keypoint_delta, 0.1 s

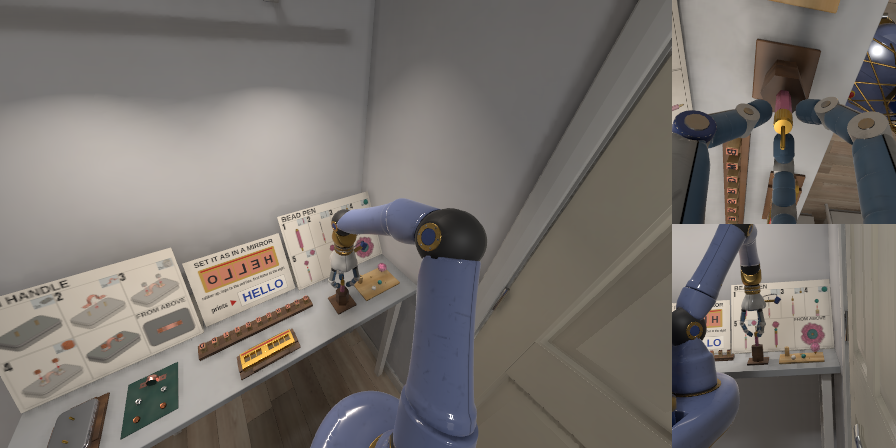R 24 612 518, 0 100 1, 17 1 -99, 23, tips 0 -19 146, 17 10 147, -17 10 146. Base. Camera 729, 0 58 82, 100 0 0

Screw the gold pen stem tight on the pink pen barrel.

R500500500502499491498499509t500505500i495497500m504498500
